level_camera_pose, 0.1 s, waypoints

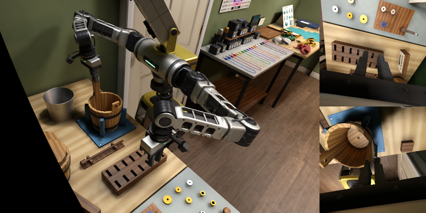R -227 615 927, 20 98 4, -69 11 72, 9. L 69 611 472, 0 100 0, -71 0 -70, 22. Base. Camera 864, 9 62 78, 99 -14 0
R443654482520598504431511572009 L517653368500600500429500430022 B500500500

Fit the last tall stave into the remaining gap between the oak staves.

R444665481520598504431511572000 B501500500
